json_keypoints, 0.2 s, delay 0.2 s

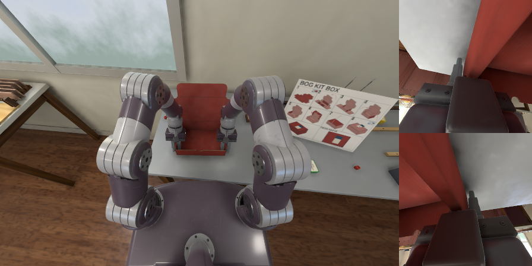R 347 -137 29, -37 -2 -93, -4 -100 4, 18. L 352 124 30, -37 5 -93, -2 -100 -4, 18. Base. Head 0 57. Camera 14 0 713, 54 0 -84, 0 -100 0
{"right": {"points": [392.0, -134.7, 140.8, 348.0, -118.0, 28.8, 346.6, -156.0, 30.1]}, "left": {"points": [396.8, 118.1, 141.4, 351.5, 104.7, 29.5, 352.3, 142.7, 31.1]}, "base": [0.0, 0.0, 0.000], "head": [0.001, 0.995]}

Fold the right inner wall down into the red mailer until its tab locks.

{"right": {"points": [365.5, -134.7, 135.2, 319.8, -118.9, 23.8, 318.2, -156.3, 25.5]}, "left": {"points": [371.2, 120.7, 135.6, 324.0, 107.5, 24.5, 324.9, 145.0, 26.0]}}
